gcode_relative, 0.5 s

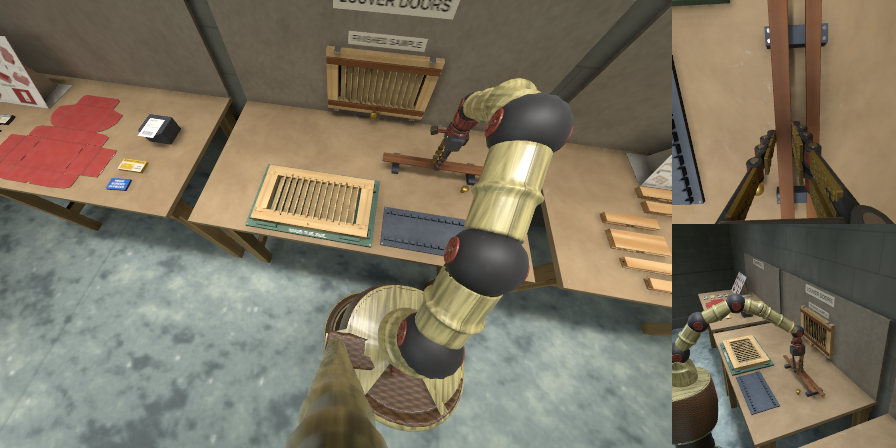R 736 -111 74, 0 0 -100, 100 0 0, 25. Base. Head 11 66. Camera 40 200 851, 40 8 -92, 19 -98 0

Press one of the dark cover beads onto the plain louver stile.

G91 G1 X-30.1 Y103.2 Z19.5 A0.0 B0.0 C0.0 S0.0
